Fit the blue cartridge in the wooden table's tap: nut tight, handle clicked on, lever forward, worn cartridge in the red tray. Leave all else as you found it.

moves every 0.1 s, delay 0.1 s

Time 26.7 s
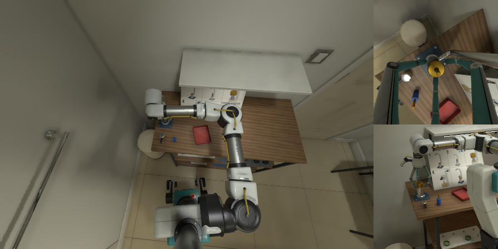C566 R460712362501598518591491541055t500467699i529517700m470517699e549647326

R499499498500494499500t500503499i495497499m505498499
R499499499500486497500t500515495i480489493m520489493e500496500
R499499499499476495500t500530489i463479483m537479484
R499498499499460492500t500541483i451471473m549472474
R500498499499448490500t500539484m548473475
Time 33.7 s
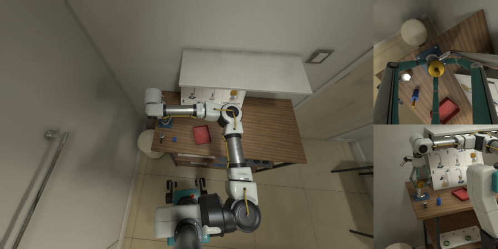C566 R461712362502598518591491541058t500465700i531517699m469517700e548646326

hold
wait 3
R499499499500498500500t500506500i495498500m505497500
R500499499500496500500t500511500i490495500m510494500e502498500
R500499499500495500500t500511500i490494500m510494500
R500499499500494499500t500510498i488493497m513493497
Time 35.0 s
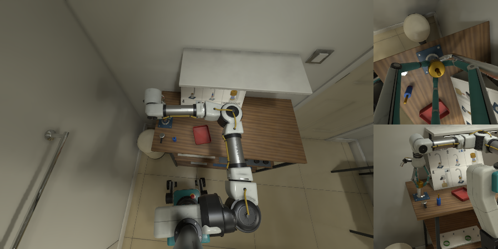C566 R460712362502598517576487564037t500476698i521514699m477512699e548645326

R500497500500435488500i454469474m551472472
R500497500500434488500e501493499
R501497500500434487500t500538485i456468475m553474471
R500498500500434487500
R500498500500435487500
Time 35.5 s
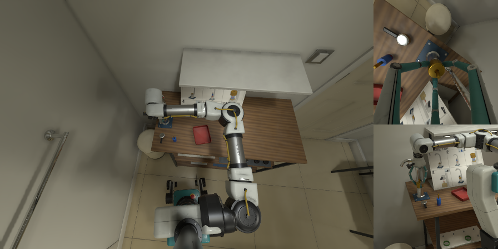C566 R460712362500598518491482598037t500476698i519515698m476512700e549643326

R500498501500435487500i457467476e497496500
R500497501500434487500
R500497501500434487500
R499497500501434487500e498494499
R499497500501434487500
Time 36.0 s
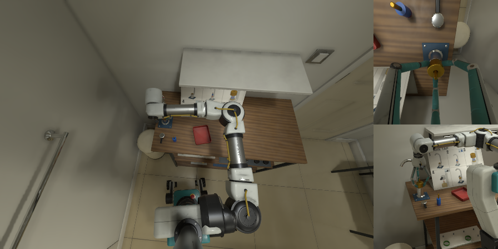C566 R461712362501599517412492547037t500476698i521512697m477512700e549641326

R499497500501434487500
R499497500501434487500
R499497500501434487500i456471477m552474471e496496500
R499497499501434487500
R498497499501434487500
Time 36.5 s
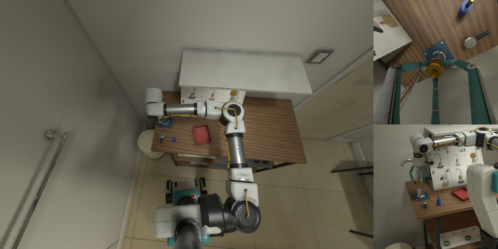C566 R461712362501599517412508454037t500476698i522512697m478512699e549640326

R499497499501434487500e499495499
R499498499501434487500
R499498499501434487500i454472476m550475473
R500498499500435487500
R500498499500435487500i451473475m547474475e500497499
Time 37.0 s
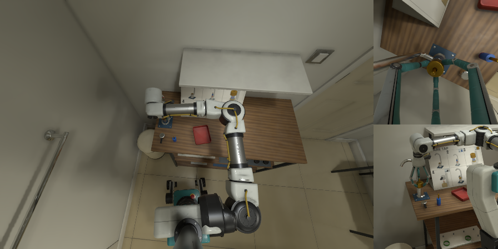C566 R460711362501599517491517402037t500475698i524511698m480513697e549639325

R501498499501435488500i449474474m545472476
R501498499501434488500
R501498499501438488500i447475472
R501498500501456491500e497498500
R501498500501476495500
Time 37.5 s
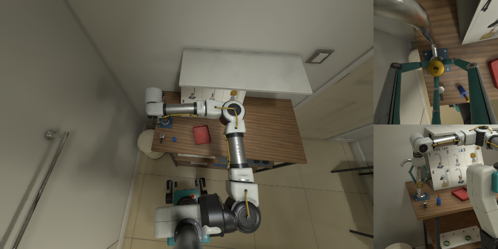C566 R460711362501599517582509444037t500476698i524511699m480513697e549638325

R501498500502492498500m545471476
hold
hold
R500499499502502499500t500529489i460480481m536478484
R500499499501504500500t500510498i486493496m513492497
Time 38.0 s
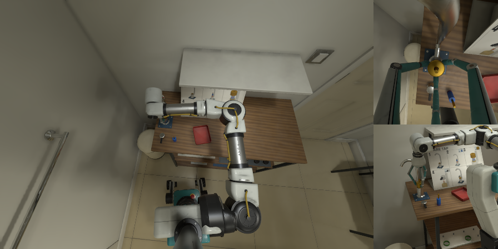C566 R461711362501599517589507455037t500476698i523512699m479513697e549638325

R500499500501505500500t500499500i501500500m500500501
R500499500501506500500t500499500i501501500m499500500
R500499500502512501500t500499500i501501500m499500500
R500500499502521503500t500499500i501501500m499500500
R500500499501537506500t500495500i506504500m496502500e500501500
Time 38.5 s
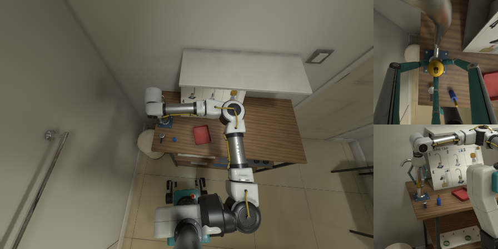C566 R461711362501598517585508449042t500473698i525513700m476515698e549638325

R499500499501551509500t500492500m493502501
R499499499501560511500t500493501i504504500m493503502
R498499498501564512500t500497501m497501501e500502500
R499499498501565512500
R499499499501565512500
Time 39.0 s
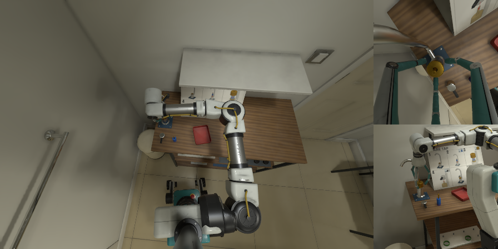C566 R461711362501598518520517404058t500465699i530517700m469518699e549638325

R499499499501565511500
R499499499501565512500e498502501
R499498499501565512500
R499498498501565512500
R499498499501565512500
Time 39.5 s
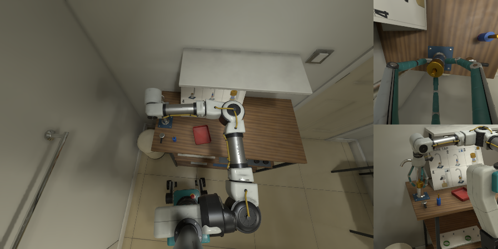C566 R461711362501598518430514430057t500465699i530517700m470518699e549639326

R499499499501565512500e500502500
R499499499501565512500
R500499499501565511500
R499500499501565512500
R499500499501565512500e499504501
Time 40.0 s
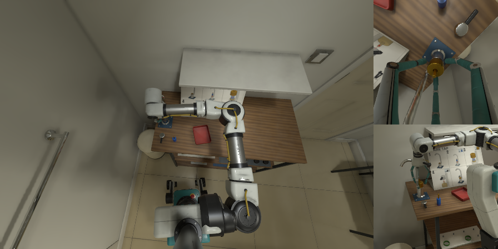C566 R461711363501598518402498518057t500465699i530517700m470518699e548641326

R499500498501565512500
R500498499501565512500
R500499499501565512500e501503500
R499499499501565512500
R499499499501565512500
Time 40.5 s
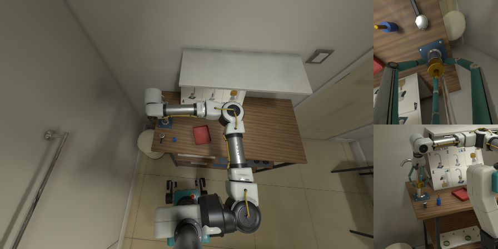C566 R461711362501598518452485586057t500465699i530517700m470518699e549642326

R499499498501565512500
R499499499501565512500e500505501
R499499499501565512500
R499499499501565512500
R499499499501562511500e499505500
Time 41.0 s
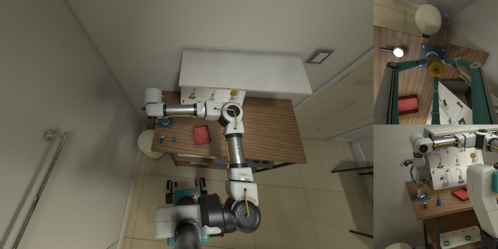C566 R461711362501598518546484587057t500465699i530517700m470518699e549643326

R500499499501544508500
R499498499501523504500
hold
R499499499
hold
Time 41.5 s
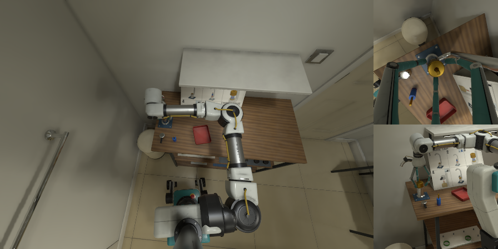C566 R461711362501598518587490547057t500465699i530517700m470518699e549645326

R499499499500500500500t500503500i497498500m502499500
R499499499500499500500t500508500i492496500m507496500
R499499499500498499500t500512500i490494500m510494500
R499499498500496499500t500504499i494497498m505497499
R499498499500495499500t500516495i480488493m519489494
R500499499500491498500t500531488i462478482m537479483
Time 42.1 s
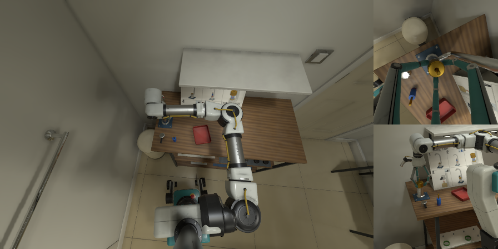C566 R460711362502598518587490549042t500473700i523514700m476514699e548644326

R500498499500485497500t500541483i451471473m548472474
R500498498500471495500
R500497499500458492500t500538485e500496500
R500497499499448490500i453470473m548473475
R500497499499444489500i453469473
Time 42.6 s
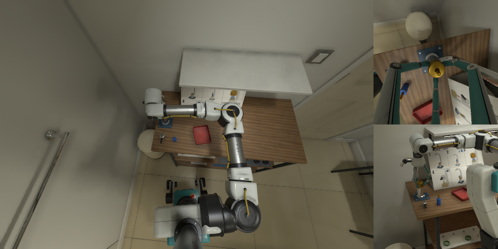C566 R460711362501598518561485578037t500476697i520514699m477513698e549643326

R500497499499443489500e500495499
R501497499500442489500i455468474m550473473
R501497500500442489500t500536486m552474473
R501498500500442489500
R501498500500443489500i457467475m552474472e498495500
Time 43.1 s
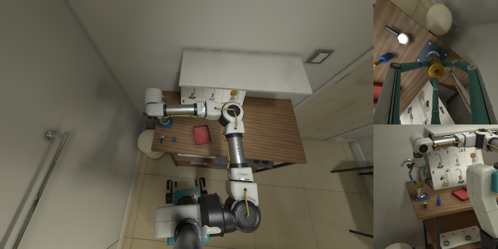C566 R460711362500598517480483597037t500476697i519515698m476512699e550643326

R500498500500443488500
R500497500501443488500
R500497500500445489500
R500497501496455493500i457469477m552475472
R500497503491468496500
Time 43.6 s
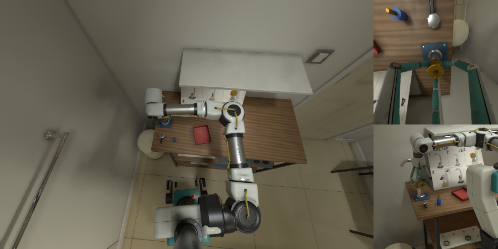C566 R461711361500599517418491556037t500476697i519513697m477513699e549641326

R500497504488477498500e489501500
R500497504487479498500
R499497503491468498500
R499496501495455498500
R499496499499444498500i451472474m546473474
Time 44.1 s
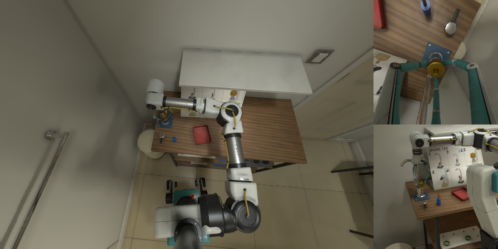C566 R461711362499600501402499517037t500475698i523511698m480514698e546642326

R499495498501440499500i450473474m544472475e496501500
R499495498501439499500e496500500
R499494498501439499500e499499499
R499494498501439499500e497500500
R499496498501442499500i450473474m545471475e498502500
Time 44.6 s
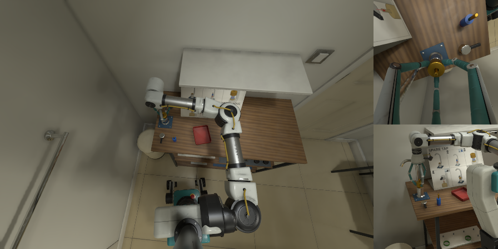C566 R461710362499600500422499437037t500476697i523511699m480515698e545643326

R499499499500458500500e499502500
hold
Ri450474474m545470475
hold
hold
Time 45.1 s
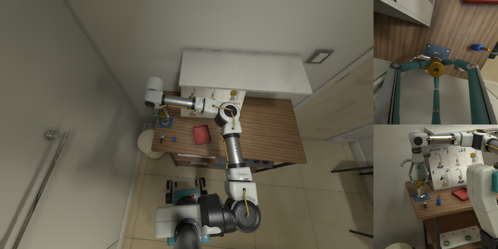C566 R460709362500600500467500406037t500476697i523511699m480514698e545643326

R500491499t500534487i454476477m542472477
R500482499t500528491i460480482m536476482
R499471499t500524492i465482485m532478485
R500466497t500522494i468484487m529480487
R507468492t500520495i471484489m527482489
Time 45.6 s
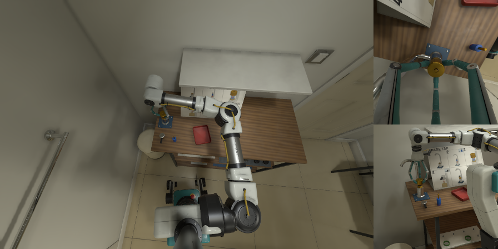C566 R461704362500600500467500406037t500475697i521513699m478513698e545640325

R517474485t500518496i473485490m526484490
R532485475i475486490m525485490
R542494466t500518495i476487491m525486491
R547509462t500517495i477487491m524487491e556505496
R544522464i477487492
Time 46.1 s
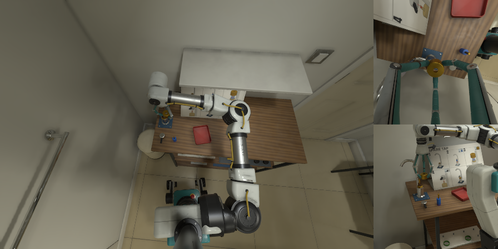C566 R472696354499600500467500406038t500474698i521513699m477512698e561638325

R532539472
R519552482t500516496i478488492m523487492
R507561491
R501561496m522487492
R499552498e502527500
